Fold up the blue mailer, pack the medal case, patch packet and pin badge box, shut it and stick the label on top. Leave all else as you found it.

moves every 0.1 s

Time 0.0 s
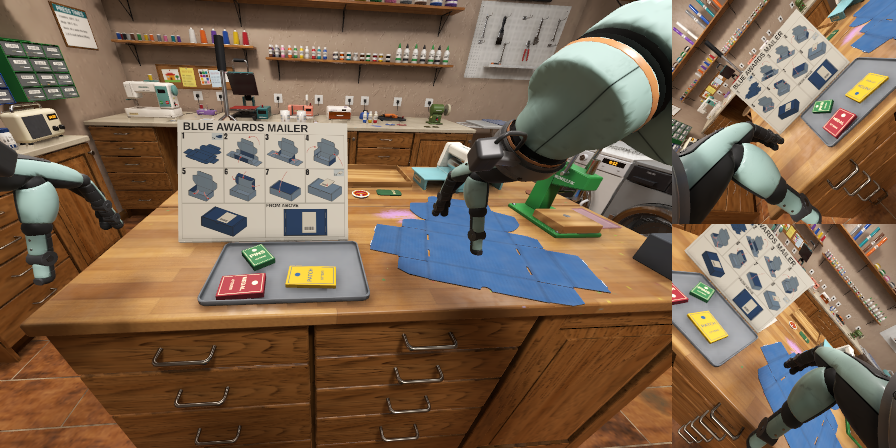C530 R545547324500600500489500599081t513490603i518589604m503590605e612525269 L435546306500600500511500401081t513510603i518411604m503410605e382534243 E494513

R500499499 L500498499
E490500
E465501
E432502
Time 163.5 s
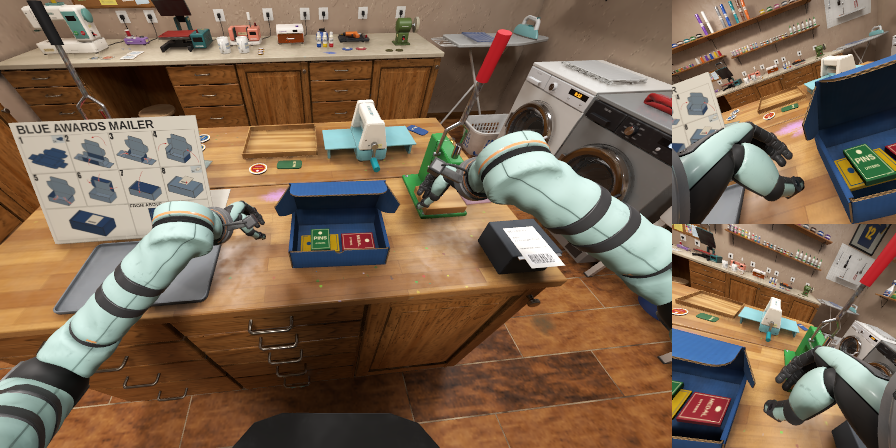C547 R545587344463592513528498596024t513521604i518558605m503558605e615575281 L461607341539589521529509405025t512479605i518442606m504442606e401606266 E500542

R485476505494489488500 L503499504502515509500
R475482505493489489500 L503500503503516507500
R463488505491490490500 L503500502505516505500
R455494506490491491500 L502501501507515503500
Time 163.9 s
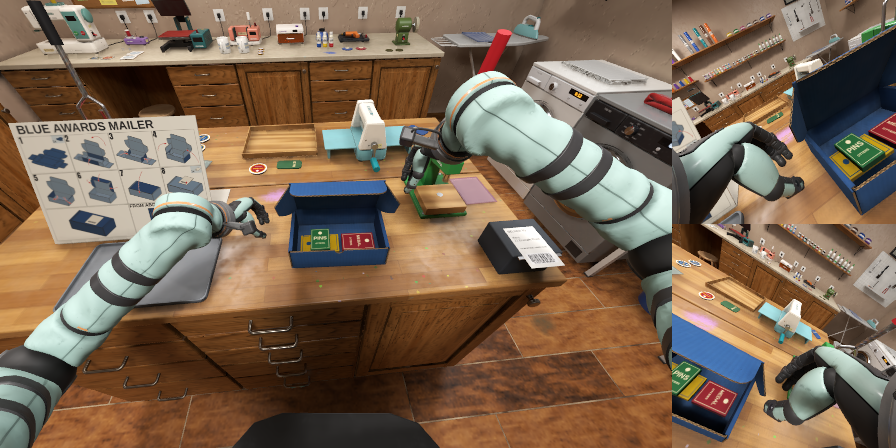C547 R534579347479598496512506599024t513521604i518558605m503558605e603563293 L462608343533593517504516401025t512479605i518442606m504442606e398602267 E500542

R450498506489491492500 L502502500508515502500
R449499505489492493500e445487525 L504503499508516500500
R449500504490492493500e442489520 L504503498509515498500
R449501505490492493500e439489515 L504503497510514497500
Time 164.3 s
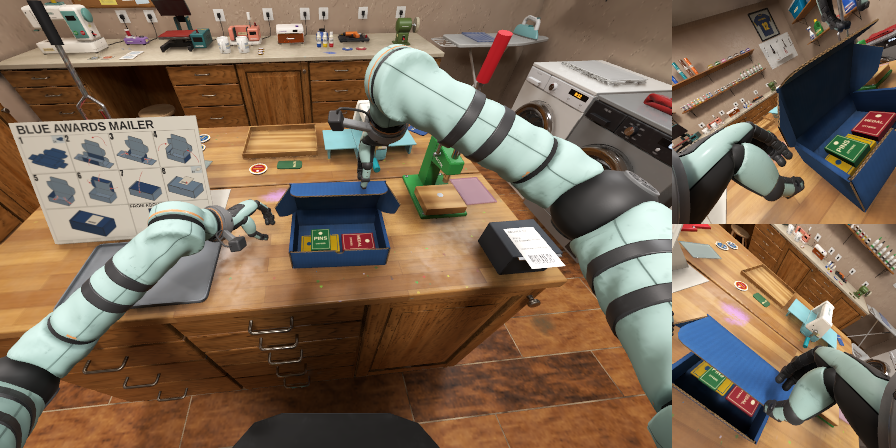C547 R513580349493597477501523597024t513521604i518558605m503558605e579556304 L464610343536591520481529406025t512479605i518442606m504442606e395603262 E500542

R450501505490493493500e437489509 L505504496510515497500
R465501503494495496500 L504504497510515496500
R486500500498498499500 L504503497510514496500
L506504496510514496500
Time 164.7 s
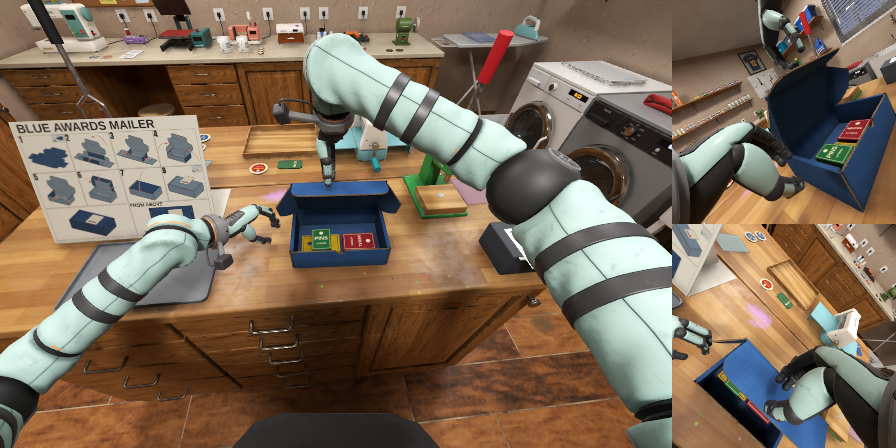C547 R498580350502594466495534594024t513521604i518558605m503558605e561552307 L466612343546585525463544418025t512479605i518442606m504442606e392602258 E500542

L507503497510514496500
L504502498507510497500
hold
hold
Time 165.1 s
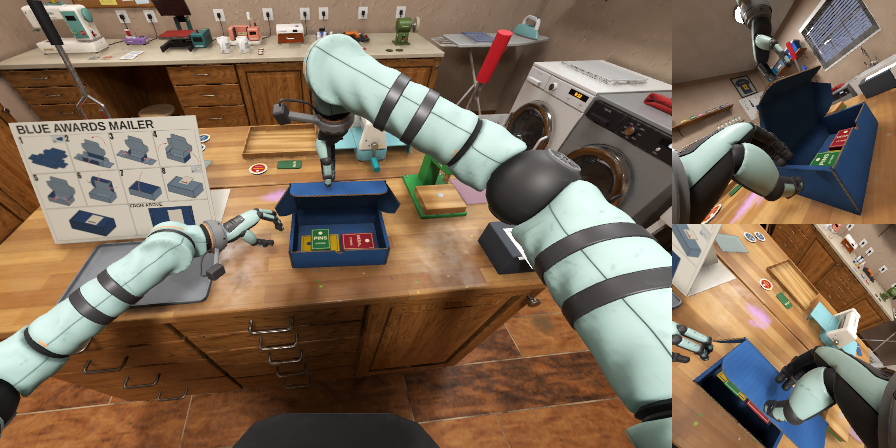C547 R498580350502594467495533594024t513521604i518558605m503558605e561552307 L467613342553581526454553429025t512479605i518442606m504442606e388599257 E500542

hold
hold
L502498499
hold
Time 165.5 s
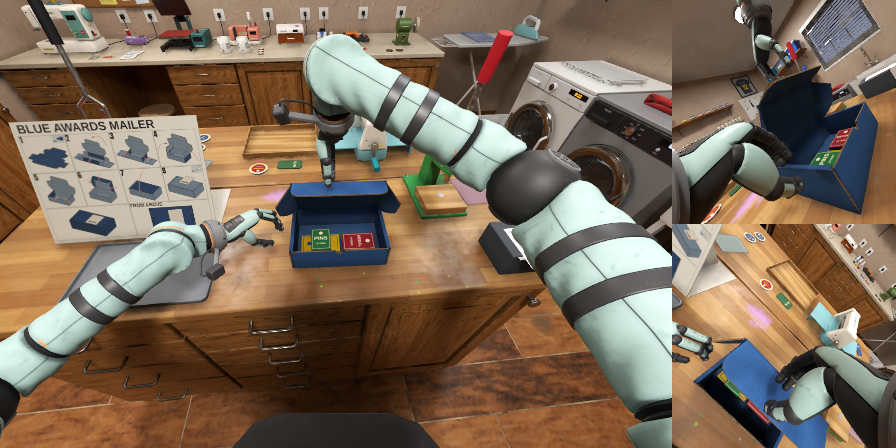C547 R498580350502594467495533594024t513521604i518558605m503558605e561552307 L467613342553581526454553429025t512479605i518442606m504442606e389599257 E500542

R503499499 L503498499
hold
hold
R505498498501501501500t500499500m500501500 L501498498499499500500
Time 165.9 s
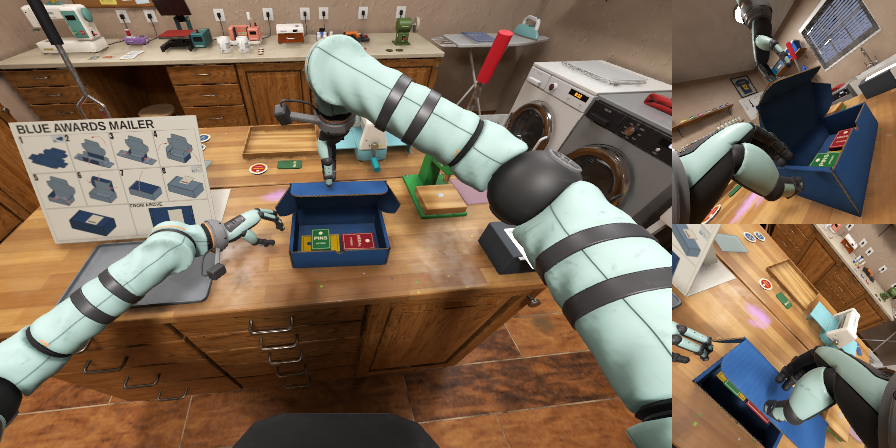C547 R498580350502594467495533594024t513521604i518558605m503558605e561552307 L468613342553581526454553429025t512479605i518442606m504442606e389600257 E500542

R524496495505504504500i500501500 L499495498495494500500t500501500m500499500
R545495492510507508500 L498492497492489499500
R556494491512508510500 L499491497490487499500
R557494491512508510500e562519480 L498491497489486499500
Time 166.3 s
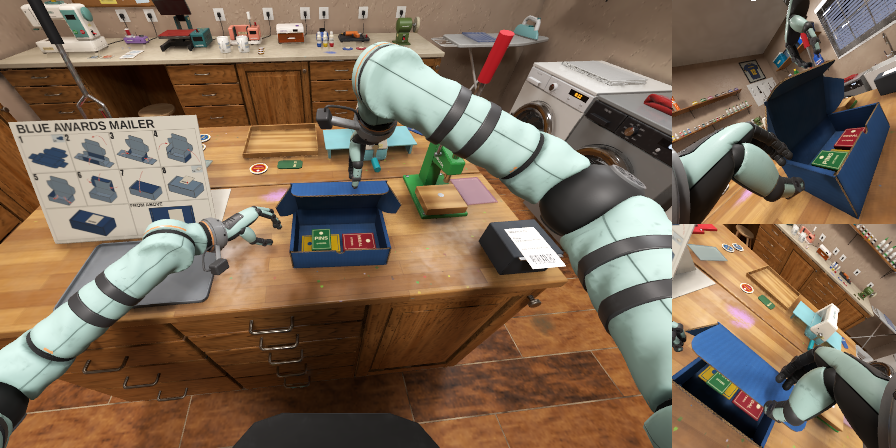C547 R514579349489597480501520598026t513520604i518559605m503559605e583556303 L466611341551583524466545417026t512480605i518442606m504441606e391602256 E500542

R555495491511509510500e556521475 L497491497490485499500
R552496492511509510500 L495492498490485498500
R542499494510509510500 L495492498490486497500
R531502495509509511500 L495491498491486497500
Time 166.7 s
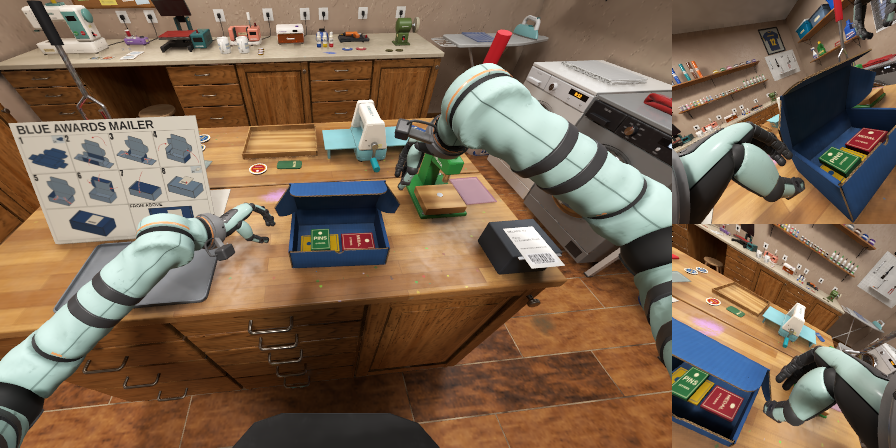C547 R535578347472596500513504599026t513520604i518559605m503559605e605565291 L464608341548585522487531406026t512480605i518442606m504441606e393604258 E500542

R522506497508510512500 L496491499492486495500
R515508498508510513500 L497491499493485493500
R510509499508509514500 L498491499494485492500
R507510499507509514500e507529481 L498492500496486491500
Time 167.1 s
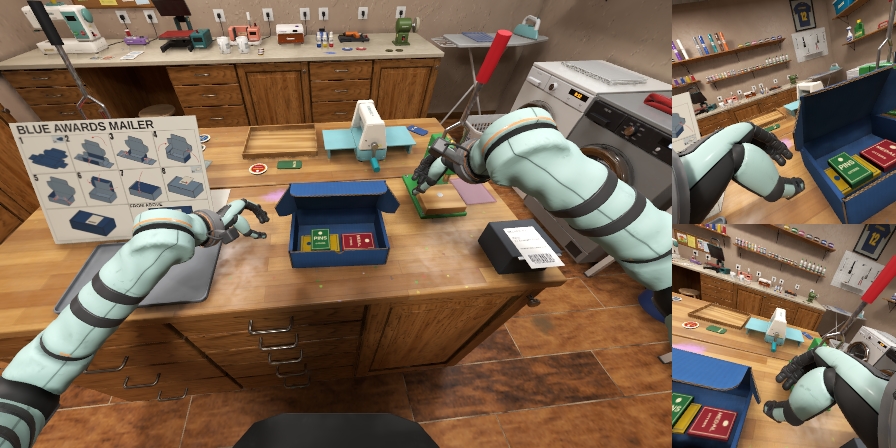C547 R542581347454587517527496596026t513520604i518559605m503559605e614575281 L463605341552582523512520403026t512480605i518442606m504441606e396606259 E500542

R505511499507510514500 L499492501498487490500
R504511500507510514500 L500493500499487489500
R503511500507509514500 L499493500500487489500
R502512500507509514500 L500493501502487488500
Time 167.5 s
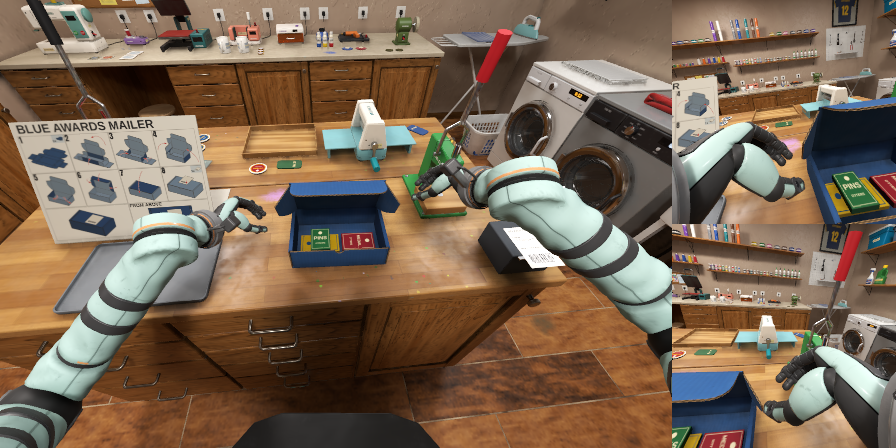C547 R544586347440573533542494590026t513520604i518559605m503559605e615587273 L462601342559573533534514407026t512480605i518442606m504441606e401612258 E500542

R501512500507510514500 L501494502503488488500
R501512500507510514500 L501495501503488488500
R501512500507510514500 L501494501504488488500
R501512500507510514500 L502494502504488487500
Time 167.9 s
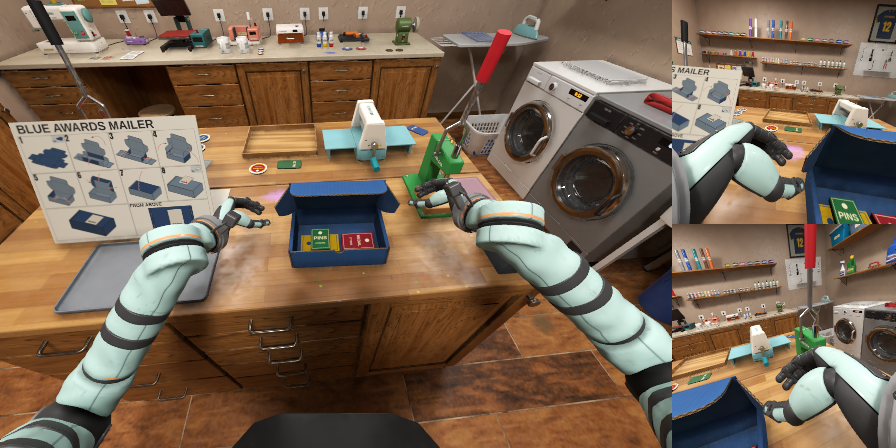C547 R544591349432555549557496582026t513520604i518559605m503559605e612601264 L463599343565560548553510416026t512480605i518442606m504441606e410619254 E500542

R501512500507509514500 L502494502504488487500
R501511499507509513500 L502495501505488488500
R501506499505506508500 L502495501505489488500
R498502501 L503495503504489488500
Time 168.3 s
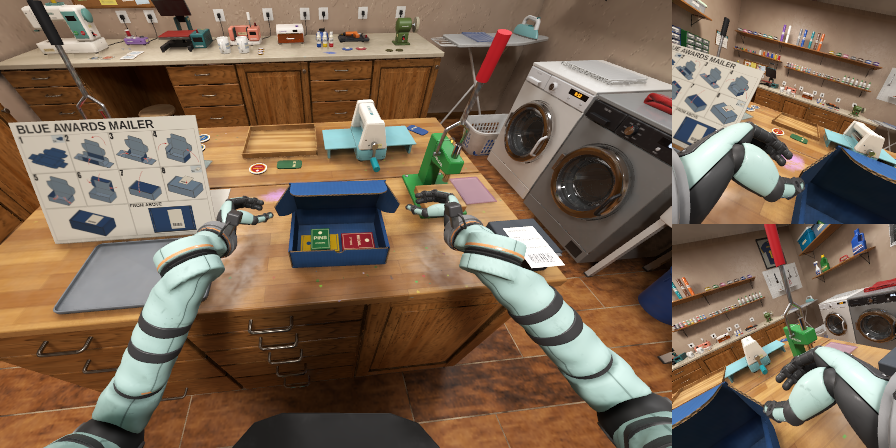C547 R545595349431538562566500575026t513520604i518559605m503559605e605612256 L464596345565543563568504427026t512480605i518442606m504441606e421625250 E500542

R489504508 L510502511502493493500
R482508515 L517508517e514499510
R482509516 L516509517e509497511
R486506511 L512506512e507498509
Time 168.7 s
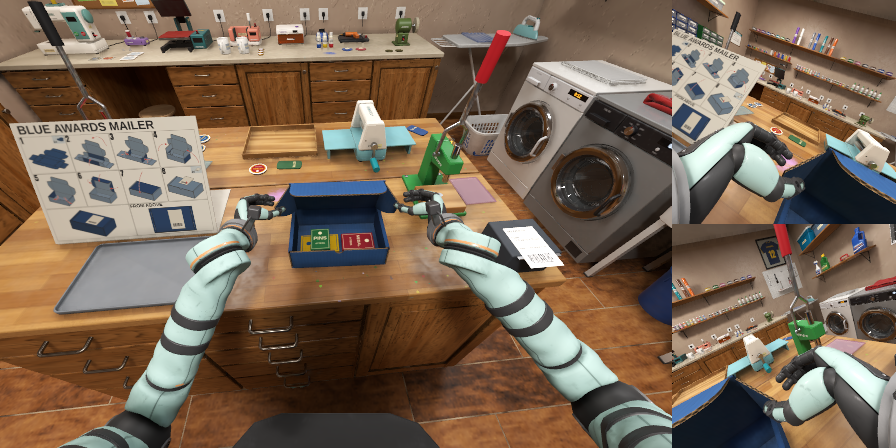C547 R538599355431537562567500575026t513520604i518559605m503559605e599614260 L469599352563538567573500431026t512480605i518442606m504441606e429626253 E500542

R492502504 L506502505
hold
hold
hold
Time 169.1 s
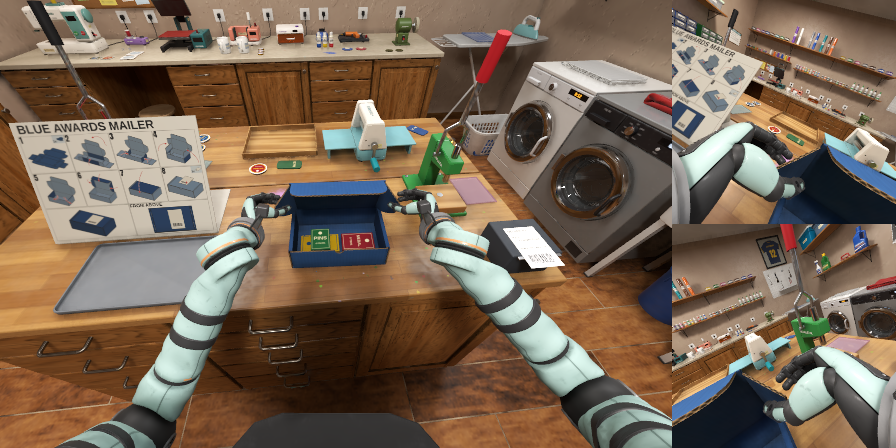C547 R537600356431537562566500575026t513520604i518559605m503559605e597614261 L471600353563538567573500431026t512480605i518442606m504441606e430626254 E500542

hold
hold
R499498500 L499499499
R498498500 L497499499
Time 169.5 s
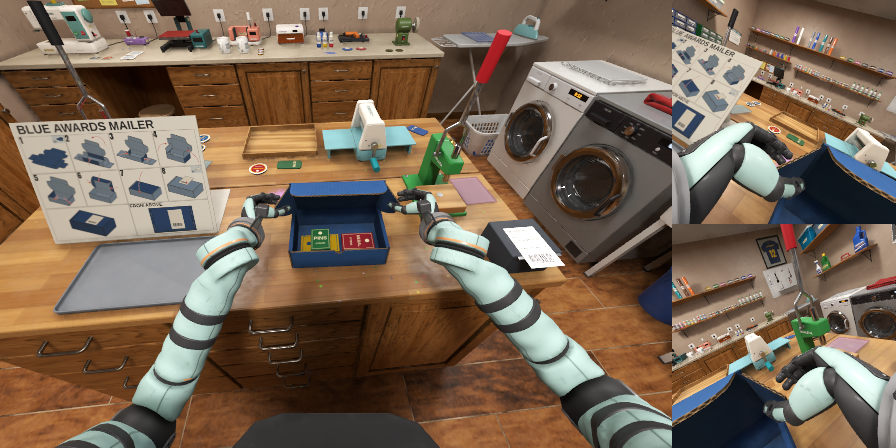C547 R536600356431537562567500575026t513520604i518559605m503559605e597614262 L471600353563538567573500431026t512480605i518442606m504441606e430626254 E500542

hold
hold
Rm500499500 Lt500499500i500502500m500501500
Rt500505500i500495500m500495500 Lt500494500i500506500m500506500
Li500506500
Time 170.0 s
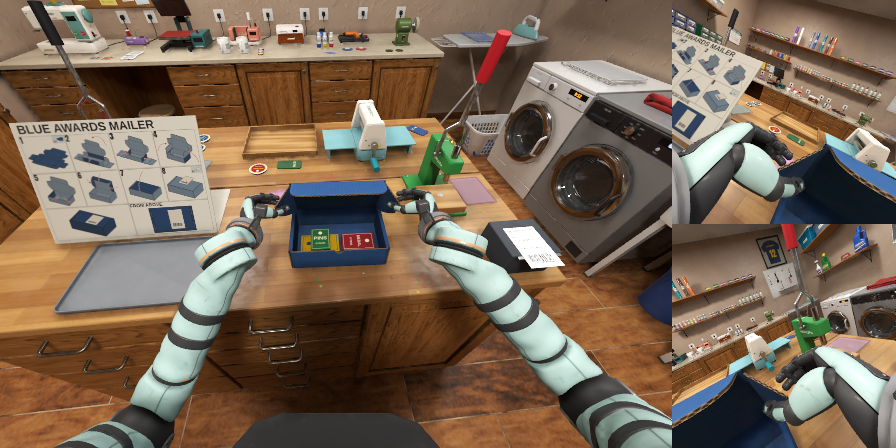C547 R536600357431537562567500575024t513521604i518558605m503558605e596614262 L470600353563538567573500431024t512479605i518444606m504443606e429626254 E500542

Ri500495500m500495500 Lt500495500i500507500m500506500
Rt500504500i500495500m500494500 Lt500495500i500507500m500506500
Rt500504500i500495500m500495500 Lt500495500i500507500m500506500
Rt500504500i500495500m500494500 Lt500495500i500507500m500506500
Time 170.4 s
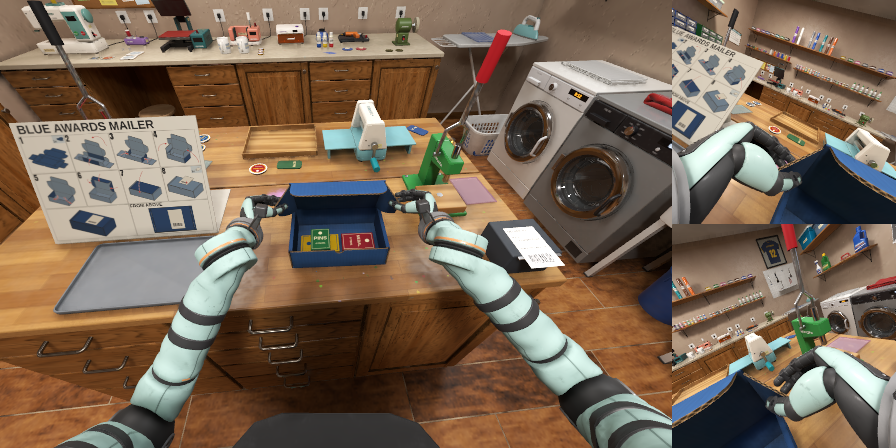C547 R536600357431537562567500575012t513527604i518552605m503551606e596614262 L470600353563538567573500431009t513472605i518452606m504450606e429626254 E500542

Rt500504500i500495500m500494500 Lt500495499i500506499m500506499
Rt500504500i500495500m500494500 Lt500495500i500505499m500501499
Rt499504500i500495500m500494500 Li500503499
Rt500501500i500494500m500499499 Lt501492497i499507497m500503498
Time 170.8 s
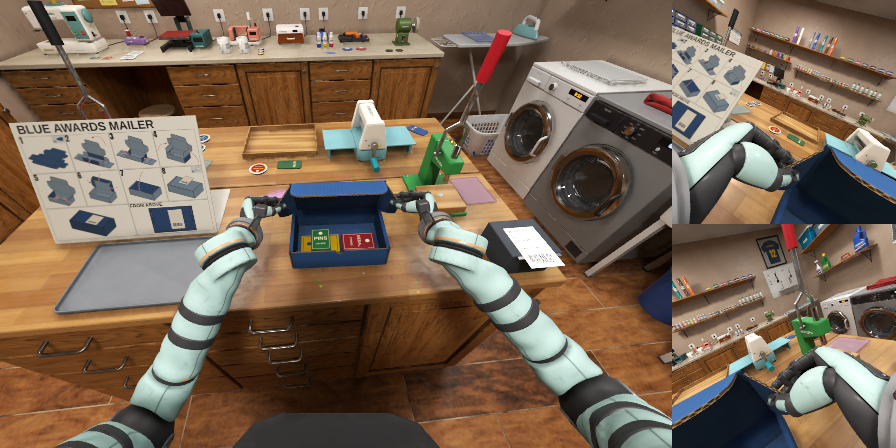C547 R536600357431537562567500575003t513530605i518546606m503545606e596614262 L470600353563538567573500431002t512469605i518456606m504453605e429626254 E500542

Rt500506498i500497498m500497498 Lt502484493i499512495m500507497
Rt501514495i499493496m501495497 Lt503479490i498516493m500509497
Rt502521491i499490494m501492496 Lt503480491m500507497
Ri499490495
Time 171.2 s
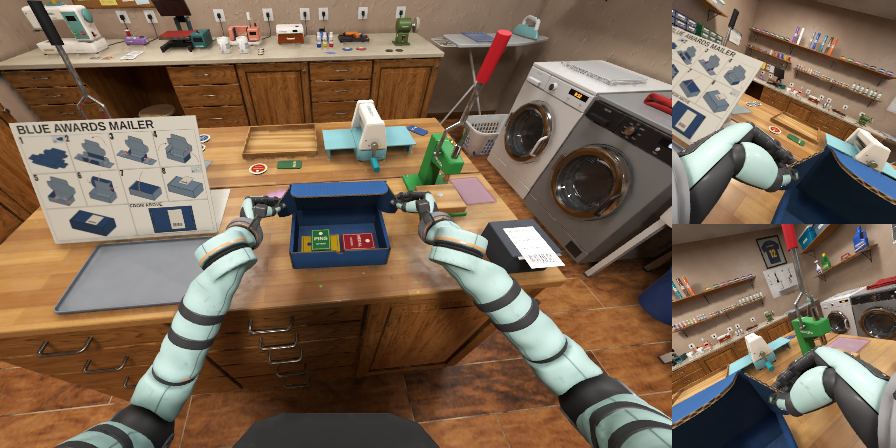C547 R536600357431537562567500575000t513532604i518543604m504545606e596614262 L470600353563538567573500431000t512468604i519459605m503455605e430626254 E500542

R496497500500503500500t503520491i499490495m500491495 L502498500500496499500e505500502
R489495502500509500500 L506496501500490499500t503479491i497513494e514500506
R482494502500513501500 L511495502500487500500e522499510
R478494502500514501500 L517495503500485500500e531498511
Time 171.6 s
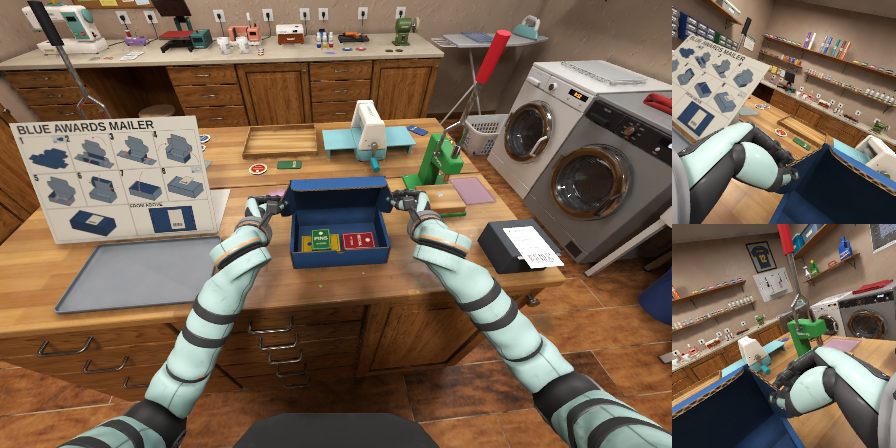C547 R533599358439537570575500566000t514533604i518544604m503544605e586618264 L472599355554538575581500441000t513468604i518457606m503456604e435626256 E500542

R480497498500510500500 L518497500500489500500i498516493
R484502493500503500500 L517501495
R488507488500496501500 L514507490501503500500t501481492
R492512485500491501500e518501490 L509512487500508499500
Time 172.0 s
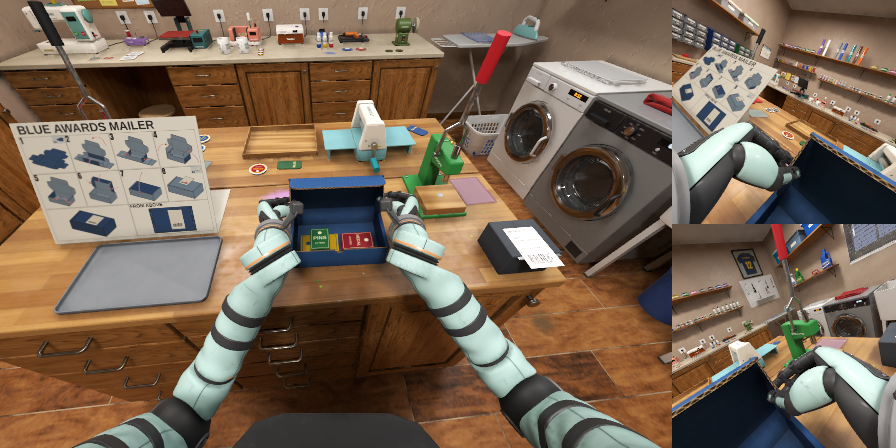C547 R529600356445537575581500559002t516533604i519549606m503546606e578621263 L476600353546538580587501450002t515467604i517452607m503454605e442626255 E500542

R494516485500489500500e525499489 L506516486500510499500
R496518487499489500500e524498488 L504518487500511499500
R496519489499489501500e523497489 L504520490499511499500
R496520491499489501500e522496490 L503521492498511500500
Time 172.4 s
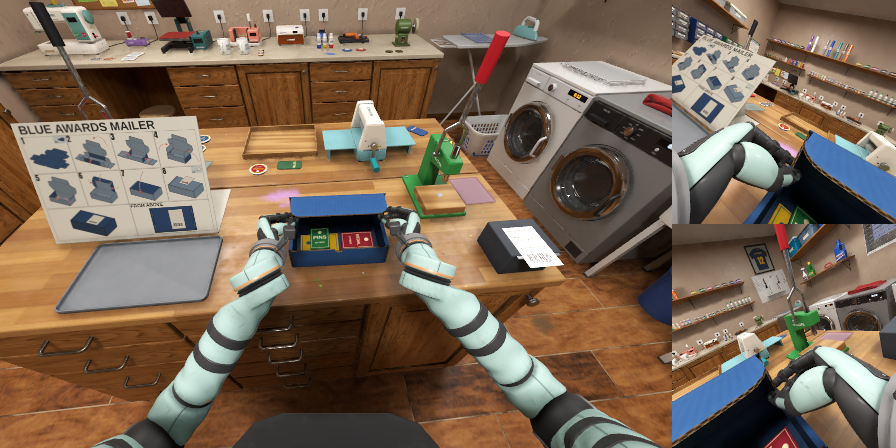C547 R529607350437537569574499568004t515532604i519551606m503546606e588621257 L477607348555537575581501441005t514471605i518452607m503454605e433628249 E500542

R497522493499491500500e518496491 L502522493498509500500t501477490i498520492
R498521494499493500500 L501522494499507499500m501505498
R498515496 L501516496
R497507498 L502507498
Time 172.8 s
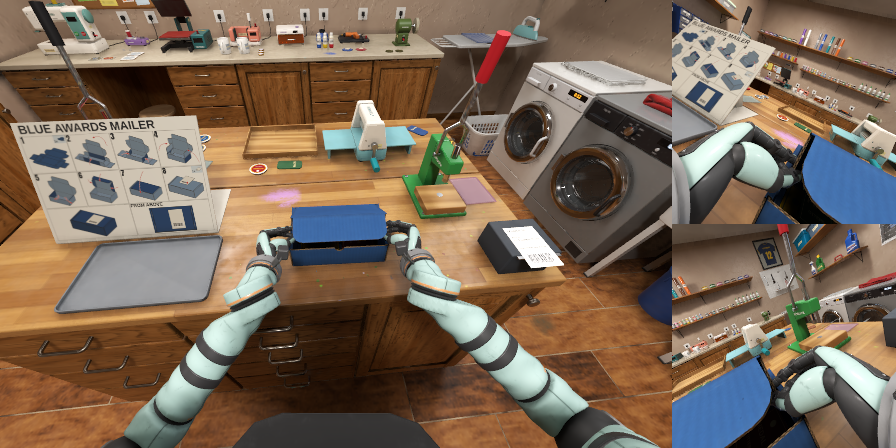C547 R530615348433537565569499572005t515530605i520551606m503545605e593621252 L476616345560537571576501435005t515472605i521452607m504456604e427628244 E500542

hold
L504501500
Lt502475489m500503499
R497500500t500517493i497484494m501493497 L503500500t502479492i495517493m499501500
R498500500t500514495i497486495m501494498 L501500500t501483494i495515494m499500500
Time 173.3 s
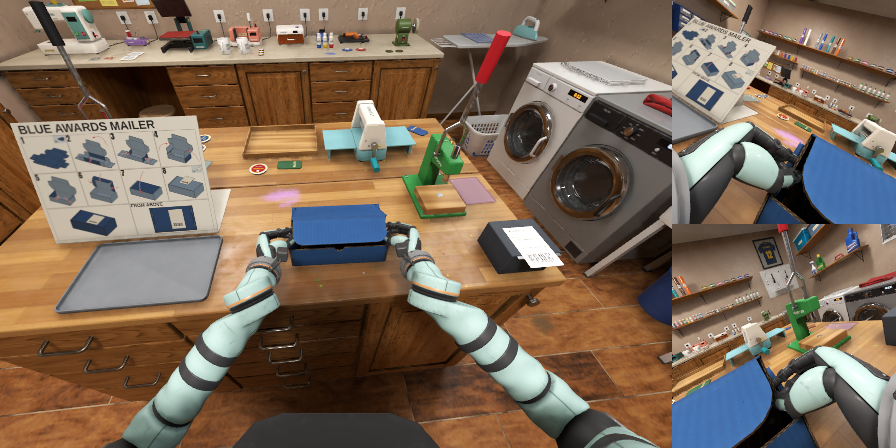C547 R530616348433537564569499573005t514530605i519550606m503545605e593621252 L476616345560537571576500435006t515472605i522452607m504456605e427628243 E500542

Rt499512496i498488496m501495498 L501500500t502485495i495514495
Rt499510497i500491497m500496499 Lt502487496i496513496m500499501
Rt499510497i500493498m500497499 Lt502488496i498511496
Rt499509497i500494498m500498499 Lt501490497i499510497
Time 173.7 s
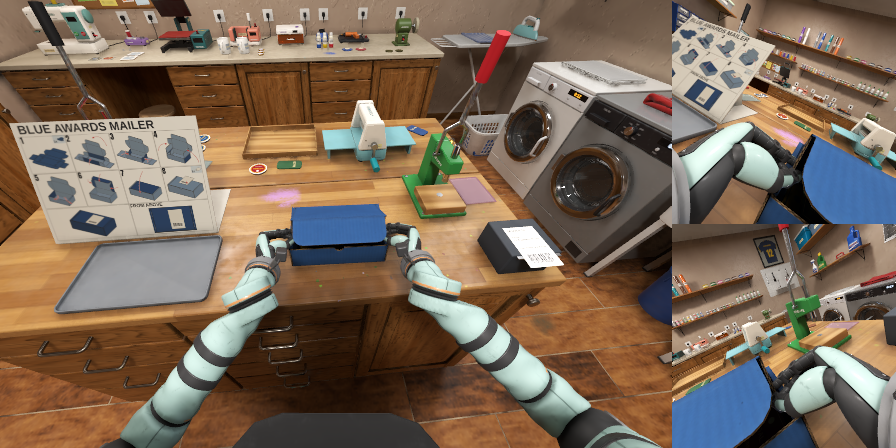C547 R530616348432537563568499573005t515528605i518549606m503544605e593621252 L476616344561537570576500434006t515472605i519453607m503455605e426628243 E500542

Rt498508498i500495499 Lt500491497
Rt499504499i500497499m500499500 Li499508498m500502499
Rt500499500i500499500m500499500
Ri500501500m500501500 Lt500491498
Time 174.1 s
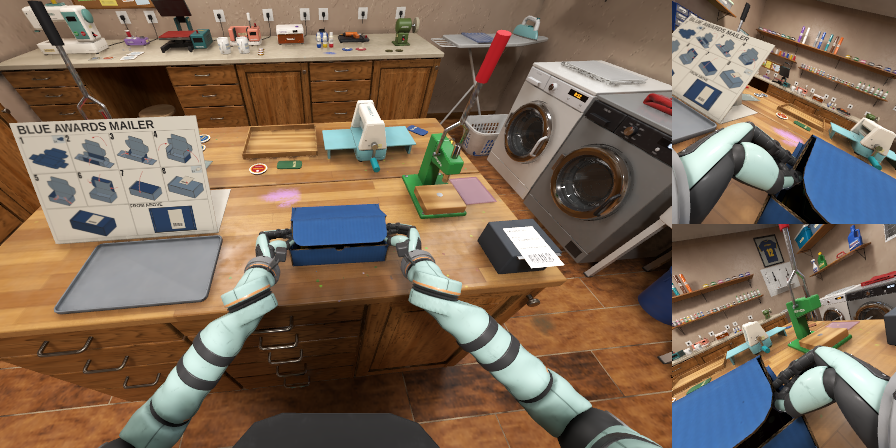C547 R530616347432537563568499573006t515528605i518549606m503544605e594621252 L476616344561537570575500434007t515473605i519453607m503455605e426628243 E500542

Rt500498500i500502500m500502500 Li499507498
Rt500498500i500502500m500503500
Rt500497500i500503500m500504500
Rt499493500i500508499m500511500
Rt499495499i500509498m500511500
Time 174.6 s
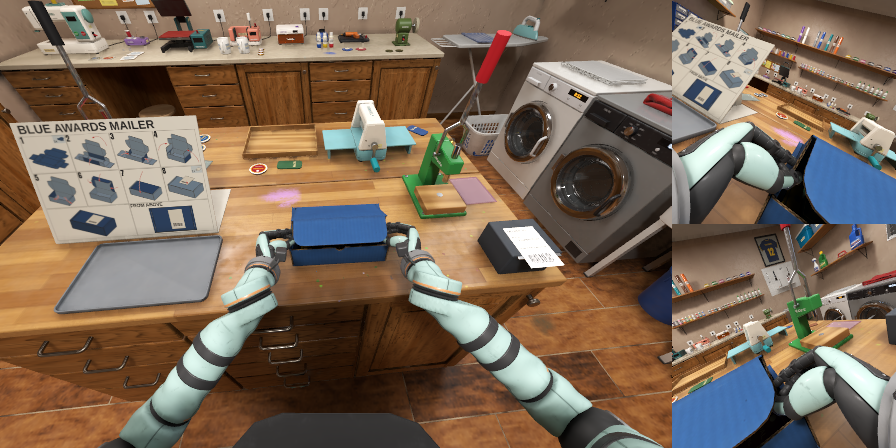C547 R530616347432537563567500574015t514524605i518553606m503549605e594620252 L476616344561537570575500434007t514474606i519453607m503456605e426628243 E500542

Rt499497499i500508498
Rt499499499i500505499
Rt499500500i500501500
Ri500498501 L500499499
